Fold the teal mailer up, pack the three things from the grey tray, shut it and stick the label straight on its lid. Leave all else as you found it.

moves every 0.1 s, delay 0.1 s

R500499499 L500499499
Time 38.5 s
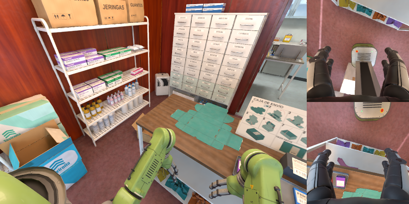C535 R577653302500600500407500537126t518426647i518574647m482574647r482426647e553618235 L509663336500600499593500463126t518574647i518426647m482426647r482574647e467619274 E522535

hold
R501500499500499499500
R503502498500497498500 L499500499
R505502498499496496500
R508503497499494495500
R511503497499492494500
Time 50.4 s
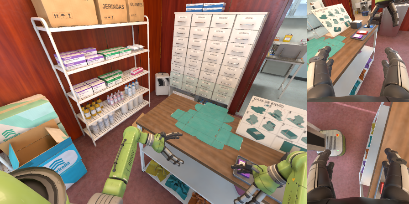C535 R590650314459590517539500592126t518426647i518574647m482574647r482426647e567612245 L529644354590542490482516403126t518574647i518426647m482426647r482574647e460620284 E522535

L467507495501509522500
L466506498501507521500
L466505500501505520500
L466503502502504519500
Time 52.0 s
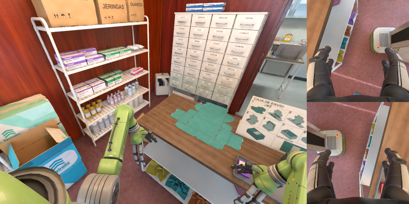C535 R590650314460590517539500592126t518426647i518574647m482574647r482426647e568612245 L491650356541590483461500408126t518574647i518426647m482426647r482574647e459607290 E522535

hold
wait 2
L500499498
hold
hold
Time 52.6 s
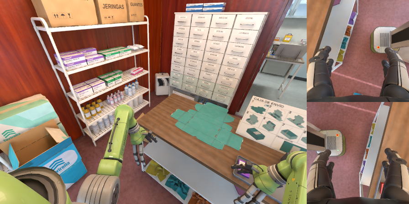C535 R590650314460590517539500592126t518426647i518574647m482574647r482426647e567612245 L491650356540590483461500408126t518574647i518426647m482426647r482574647e459607290 E522535

hold
Rt500504500i500496500m500496500r500504500 Lt500496500i500505500m500505500r500495500
Rt500510500i500490500m500490500r500510500 L499499499499500500500t500490500i500510500m500510500r500490500
Rt500512500i500488500m500488500r500512500 Lt500488500i500512500m500512500r500488500
Rt500510500i500489500m500489500r500511500 Lt500490500i500511500m500511500r500489500
Rt500507500i500489500m500489500r500511500 Lt500493500i500511500m500511500r500489500
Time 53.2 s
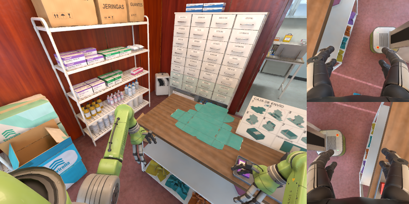C535 R590650314460590517539500592108t518438647i518562647m482562647r482438647e567612245 L491650355540590482461499408109t518562647i518438647m482438647r482562647e459606291 E522535

Rt500505500i500489500m500489500r500511500 Lt500495500i500511500m500511500r500489500
Rt500505500i500489500m500489500r500511500 Lt500495500i500511500m500511500r500489500
Rt500506500i500489500m500489500r500511500 Lt500494500i500511500m500511500r500489500 B502502499
Rt500507500i500489500m500489500r500511500 Lt500492500i500511500m500511500r500489500 B507508496
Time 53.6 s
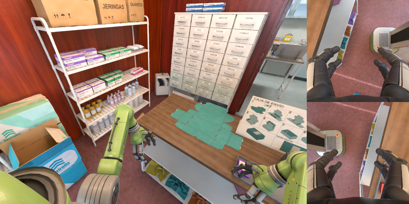C535 R590650314460590517539500592087t518445647i518549647m482549647r482451647e567612246 L491650356540590482461499408088t518555647i518451647m482451647r482549647e459606291 E522535

Rt500508500i500489500m500489500r500511500 Lt500491500i500511500m500511500r500489500 B514515493
Rt500509500i500489500m500489500r500511500 Lt500491500i500512500m500512500r500488500 B521521490
Rt500509500i500495500m500495500r500505500 Lt500491500i500505500m500505500r500495500 B527527487
Rt500509500i500495500m500495500r500505500 Lt500492500i500505500m500505500r500495500 B533533484
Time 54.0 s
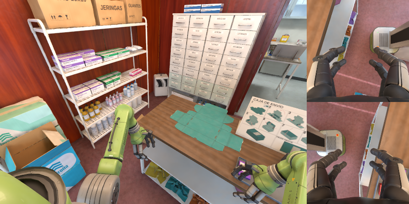C535 R590650315459590517539500592064t518456647i518536647m482536647r482464647e566612249 L491649356540590483461500408063t518544647i518465647m482465647r482535647e458607295 E522535

Rt500510500 L499501501t500490500 B537538481
R499499500t500506499i500489498m500489498r500511498 Lt500494499i500512498m500512498r500488498 B542542479
Rt500501500i500498500m500499500r500502500 Lt500499500i500501500m500501500r500499500 B545545477
Rt500502500i500501500m500501500r500499500 Lt500498500 B549548476
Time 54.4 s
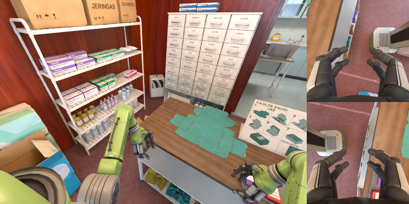C535 R590650314459590517539500592047t518466647i518529646m482529646r482471646e566612249 L491650356540590482461499408046t518534647i518472646m482472646r482528646e458607295 E522535

B551550475
Li500498500m500498500r500502500 B552552474
B552552474
B552552474
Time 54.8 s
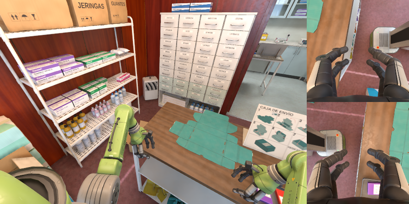C535 R590650314459590517539500592048t518467647i518532647m482532647r482468647e566612248 L491650356540590482461499408048t518532647i518468647m482468647r482532647e458607294 E522535

R500499498501500500500 B551550475
B548548476
B544545478
B541541479
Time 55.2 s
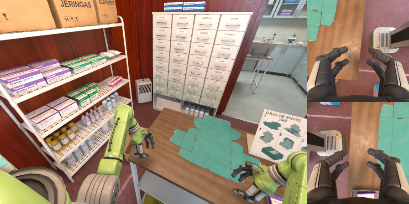C535 R590650313460590517539500592048t518468647i518532647m482532647r482468647e567612247 L491650355541590482461499408048t518532647i518468647m482468647r482532647e459607293 E522535

B537537482
B531532484
B525526487
B520519490
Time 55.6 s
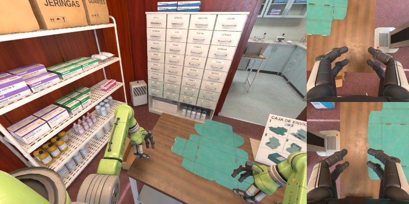C535 R590650313460590517539500592048t518468647i518532647m482532647r482468647e567612245 L491650355541590482461499408048t518532647i518468647m482468647r482532647e459606291 E522535

B514513494
B507507497
hold
hold
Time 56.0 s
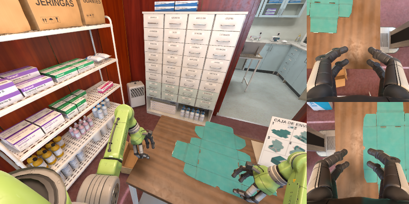C535 R590650313460590517539500592048t518468647i518532647m482532647r482468647e568612244 L491650355541590482461499408048t518532647i518468647m482468647r482532647e459606289 E522535

hold
hold
hold
hold
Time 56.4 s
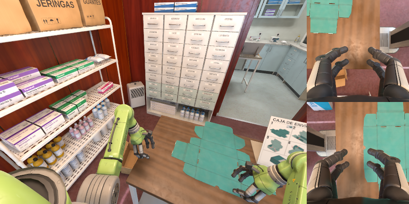C535 R590650314459590518539500592048t518468647i518532647m482532647r482468647e567613246 L491650356540590482461500408048t518532647i518468647m482468647r482532647e459607291 E522535

hold
hold
hold
E491512
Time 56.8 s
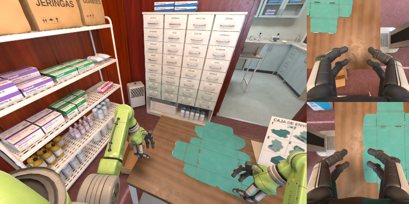C535 R590650314459590517539500592048t518468647i518532647m482532647r482468647e567612245 L491650355540590482461499408048t518532647i518468647m482468647r482532647e459607290 E522535

E471538
E446570
E428594
E425598
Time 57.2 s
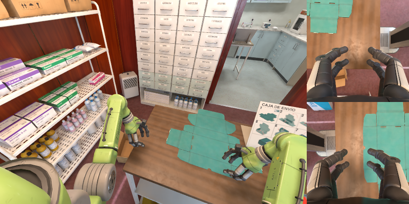C544 R578647327458590512527500596048t518468647i518532647m482532647r482468647e565609256 L475647355542590488473499404048t518532647i518468647m482468647r482532647e452603287 E514544

E440578
hold
hold
hold
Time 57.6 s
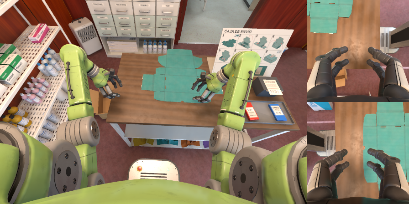C562 R553641348456590502503500600048t518468647i518532647m482532647r482468647e557604276 L446642351544590498497499400048t518532647i518468647m482468647r482532647e440598279 E501562

hold
hold
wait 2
R500498499 L500498499
R500492499e500492501 L500492499e500492501
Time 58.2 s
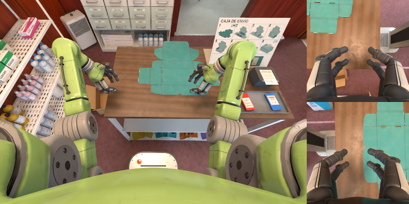C563 R552641349456590501502500600048t518468647i518532647m482532647r482468647e557604277 L445641351544590499498499400048t518532647i518468647m482468647r482532647e439598279 E500563

R500485499e500485501 L500485499e500485501
R500482499e500483501 L500482499e500483501
R500488498e500489501 L500488498e500489501
hold
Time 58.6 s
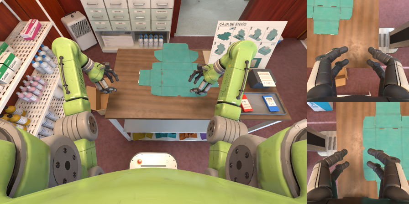C563 R552641349456590501502500600048t518468647i518532647m482532647r482468647e557604277 L445641351544590499498500400048t518532647i518468647m482468647r482532647e439598279 E500563

hold
hold
hold
hold
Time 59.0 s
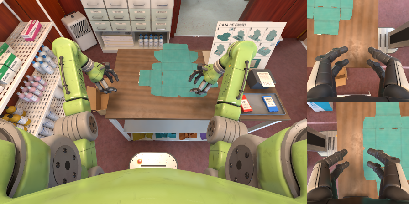C563 R552641349456590501502500600048t518468647i518532647m482532647r482468647e557604277 L445641351544590499498499400048t518532647i518468647m482468647r482532647e439598279 E500563

R507508514500504500500t500505500i500495500m500495500r500505500 L516506511500497500500t500504500i500496500m500496500r500504500
R515518530500509499500t500511500i500489500m500489500r500511500 L532513524500494501500
R519524540500512499500t500512500i500488500m500488500r500512500 L541517532500493501500
R520525540500512499500t500509500 L542516533501492501500
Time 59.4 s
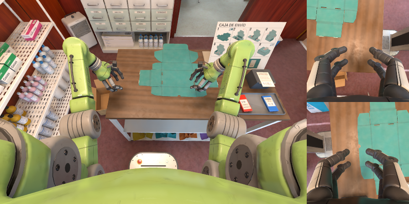C563 R557647359457590505512501599029t518477647i518523647m482523647r482477647e560607285 L455646359543590501504499400055t518536647i518465647m482465647r482535647e442601284 E500563

R519524539501512499500t500509497i500487496m500487496r500513496 L542516532501492501500
R519522537501512498500t500502500i500498500m500498500r500502500 L541515530501492501500
R518522537501512498500t500504499i500495499m500494499r500506499 L540515529501492500500
R518522538501512498500t500515494i500480491m500480491r500520491 L540516529502491500500
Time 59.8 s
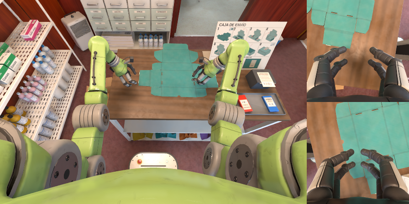C563 R565657375459591510527502596015t518484646i518515646m482515646r482485646e565609296 L472653372542591505515498401056t518536647i518464647m482464647r482536647e447604292 E500563

R518523538501513498500t500502499i500497499m500497499r500503499 L540516530502491501500
R518525536502512498500t500495502i500506503m500507503r500493503 L540516531502492501500
R514532528502509498500 L541516531501492501500
R509536518502506499500 L540516531501492501500
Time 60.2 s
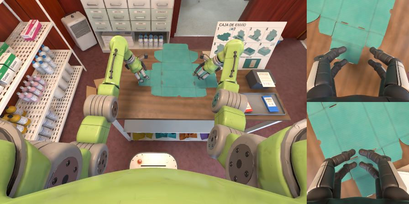C563 R572668390462591516541501591012t518485646i518514646m482514646r482486646e569607307 L488660385540591509526498403056t518536647i518464647m482464647r482536647e454603302 E500563

R504526507501503499500t500499501 L540515531502492500500
L538517529502492500500
L531526522502494500500
Ri500501500 L521533514502496500500
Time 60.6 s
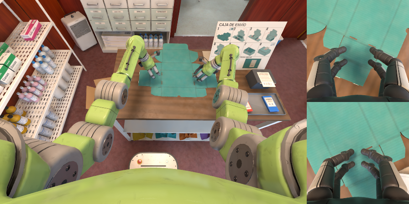C563 R573675392463591517543501590015t518484647i518515646m482516646r482484646e569607308 L503668397538591513535499406056t518536647i518464647m482464647r482536647e463599313 E500563

Re500498502 L509525506e508505511
L502509502502498500500
hold
hold
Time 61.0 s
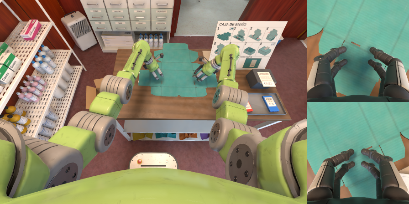C563 R573675392463591517543500590016t518484647i518516646m482516646r482484646e569606308 L506675399538591515538500407056t518536647i518464647m482464647r482536647e465600315 E500563

L499499498500500500500
R499499499
R499502499 L499502499
R499508499 L500507499
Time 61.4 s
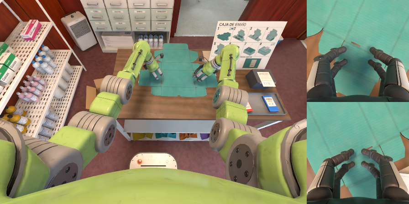C563 R573675392463591517543500590016t518484647i518516646m482516646r482484646e569606309 L506675399538591515538500407056t518536647i518464647m482464647r482536647e465600316 E500563

R500511498 L500510498
R500509498 L499510497
R497507495 L496508494
R492507490 L492508489
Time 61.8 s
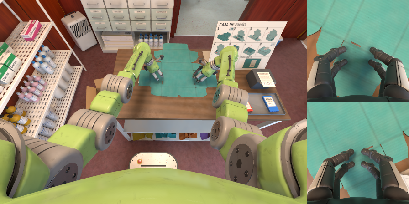C563 R573678392463591518544500590016t518484647i518516646m482516646r482484646e570607310 L507677400538591516538500407056t518536647i518464647m482464646r482536646e465600317 E500563

R486507482 L486508481
R479507474m500499501 L479508473
R474506468m500498501r500498501 L475507467r500503501
R473506466r500497502 L473507465r500504501
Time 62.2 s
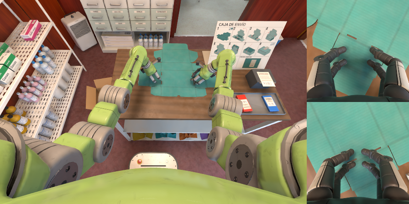C563 R566677384464591519544498590016t518484647i518516646m482518647r482485646e564614299 L500677391538591517538501407056t518536647i518464647m482463647r482533646e460608306 E500563

R472507466m500497501r500498501 L474507466r500505501
R473507467m500496500 L474507466499499500500r500506501e487520467
R473507467r500496501e486516469 L474507466e487519466
R473507467498499501500 L474507466r500503501e488517467
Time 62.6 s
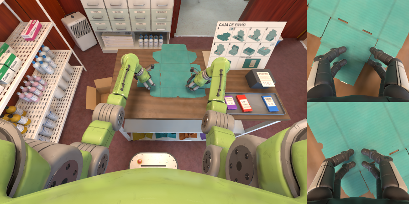C563 R557678373465592519544498590016t518484647i518516646m482517647r482486646e558622286 L490678379538591518539502408056t518536647i518464647m482463646r482538647e455617292 E500563

R473507466 L474507466r500499500
R473506466r500495502 L474506466m500502501
R473506466498499502500 L475506466
R473506467m500496499 L475506466497499500500m500503501r500499500
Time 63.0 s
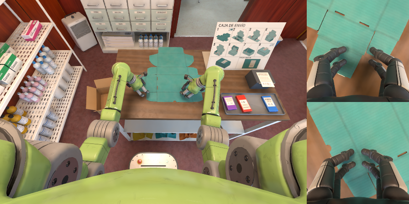C563 R547679360465592519543498590016t518484647i518516646m482518647r482486645e553626273 L480679367537591518539503408056t518536647i518464647m482462646r482537647e451622278 E500563

R474506467m500495499r500494503 L475506466
R474506467 L474506466m500505501
R474506468 L475506467
R475506470499499501500m500494499r500493503 L477506468m500505500
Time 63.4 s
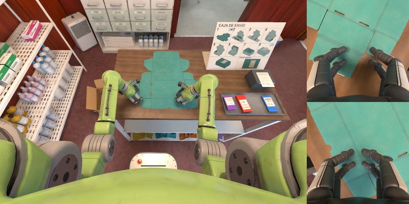C563 R537679349464592518543499590016t518484647i518516646m482518647r482486646e549627261 L470679355537591519539503408056t518536647i518464647m482462647r482536647e448624266 E500563

R478506473 L480507472m500506500
R482506477r500492503 L484507476
R487506483 L489506483m500507500
Rm500493498r500491503 L494506490
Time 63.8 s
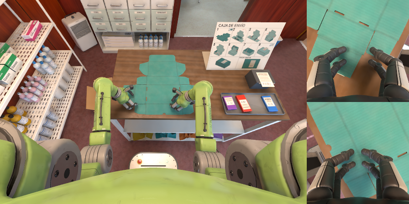C563 R530679341464592518542498591016t518484647i518516646m482517647r482486646e548628253 L463679347537591519539503408056t518536647i518464647m482462647r482536647e448624259 E500563

Lm500507500
Lm500507500
Rm500493498r500491504 Lm500508500
R500498501r500491504 L500498500497499499500
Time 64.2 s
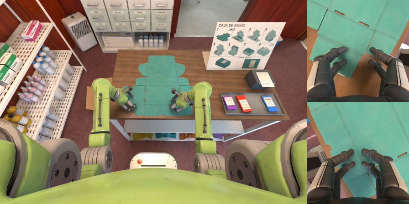C563 R530679340464591518542499591016t518484647i518516646m482517647r482485646e547628252 L463679346537591518539503408056t518536647i518464647m482463646r482536647e447624258 E500563

R506483510r500490504 L500482506
R515475524499501501500m500497499 L500475521
R524480539500502500500m500503501r500502499e507495542 L500481537499498500500m500497500e498492519
R530492547500502500500m500505501r500507497 L501492547500497500500m500495500
